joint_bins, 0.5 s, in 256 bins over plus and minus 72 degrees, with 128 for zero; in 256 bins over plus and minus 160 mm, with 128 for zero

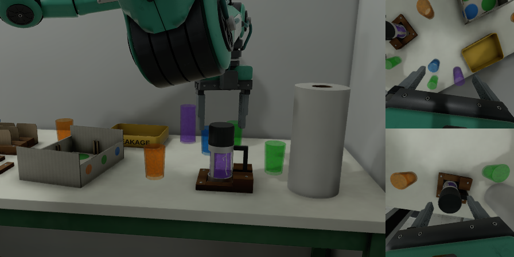R joints 27 -3 -39 74 15 -97 155, 560 8 134, -1 0 -100, 89 -45 -1, 79. L joints 37 27 -39 85 42 -100 32, 622 239 225, 0 0 -100, 0 100 0, 110. Torso joints 887. Base. Camera -6 -561 326, 63 74 -25, 76 -65 1

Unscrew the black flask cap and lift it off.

127 127 128 124 127 132 128 151 128 128 128 128 128 128 128 255 128 128 128 128
